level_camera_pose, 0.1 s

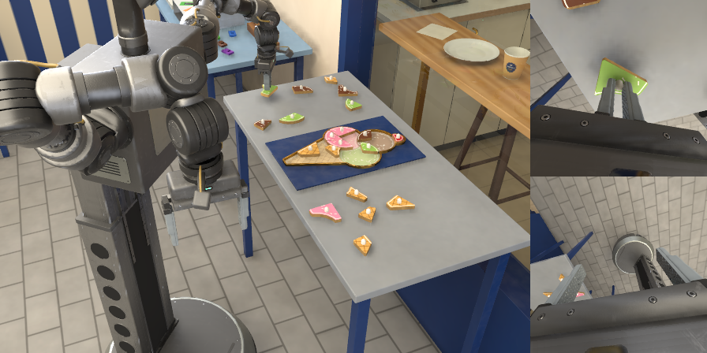R -114 660 720, 0 100 0, -95 0 -31, 110. L -17 1041 1940, 0 100 0, -22 0 -98, 13. Base. Camera 1945, -2 61 80, 100 3 0
R472665430500600500405500469110 L496760735500600500478500402013 B500500500

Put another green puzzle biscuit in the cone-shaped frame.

L500755729500600500471500404012
